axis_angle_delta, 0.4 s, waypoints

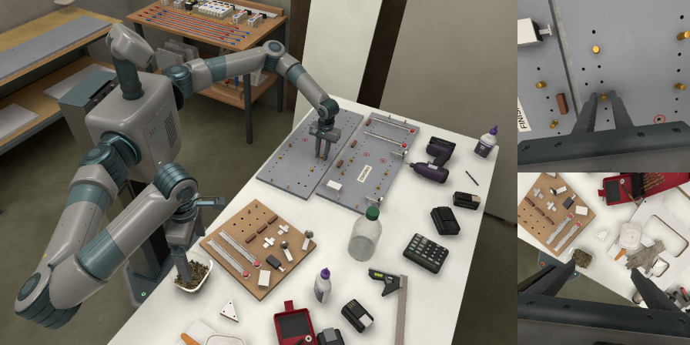R 424 -398 1165, 0 0 -100, 18 -98 0, 122. L 630 420 831, 0 0 -100, -97 25 0, 28. Base. Camera 750 -828 1971, -23 67 -71, 95 30 -2

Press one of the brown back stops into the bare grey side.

right position: 0.0 0.0 -0.1
left position: 0.0 0.0 0.6
base: 0.0 0.0 0.0
